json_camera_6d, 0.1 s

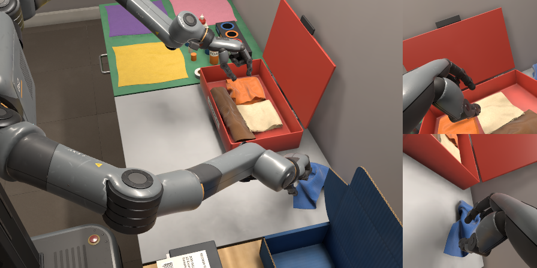R 252 132 1137, 35 66 66, 35 -75 56, 18, tips 17 23 124, 26 70 125, 6 43 75, -13 40 67. L 120 -186 1310, 36 83 43, -93 37 7, 16, tips 17 -24 124, 26 -69 125, 6 -44 75, -13 -41 67. Base. Camera 971, 1 -69 -72
{"right": {"position": [0.252, 0.132, 1.137], "rotation": [-0.868, -0.031, 0.495, 0.348, -0.750, 0.562], "gripper": 0.018, "thumb": [0.017, 0.023, 0.124], "index": [0.026, 0.070, 0.125], "middle": [0.006, 0.043, 0.075], "ring": [-0.013, 0.040, 0.067]}, "left": {"position": [0.120, -0.186, 1.310], "rotation": [0.105, 0.418, -0.903, -0.926, 0.372, 0.065], "gripper": 0.016, "thumb": [0.017, -0.024, 0.124], "index": [0.026, -0.069, 0.125], "middle": [0.006, -0.044, 0.075], "ring": [-0.013, -0.041, 0.067]}, "base": [0.000, 0.000, 0.000]}

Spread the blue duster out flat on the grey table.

{"right": {"position": [0.252, 0.133, 1.137], "rotation": [-0.868, -0.032, 0.496, 0.349, -0.750, 0.563], "gripper": 0.018, "thumb": [0.017, 0.022, 0.124], "index": [0.026, 0.070, 0.125], "middle": [0.006, 0.044, 0.074], "ring": [-0.013, 0.041, 0.067]}, "left": {"position": [0.120, -0.186, 1.310], "rotation": [0.105, 0.417, -0.903, -0.926, 0.372, 0.065], "gripper": 0.017, "thumb": [0.017, -0.024, 0.124], "index": [0.025, -0.069, 0.125], "middle": [0.006, -0.044, 0.074], "ring": [-0.013, -0.040, 0.066]}, "base": [0.000, 0.000, 0.000]}
